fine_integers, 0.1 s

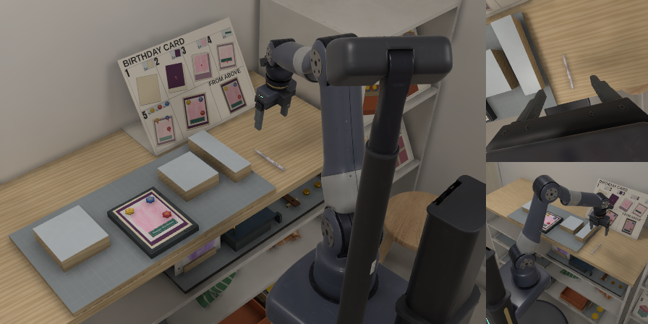R 497 -216 158, 14 -1 -99, -6 -100 0, 90. Base. Camera -430 838 1152, 54 -55 -64, -71 -70 0
49739,-21578,15771,31258,-976,2241,9002,0,0,0

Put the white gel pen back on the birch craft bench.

49699,-21571,15953,31285,-979,2181,10951,2,-19,0
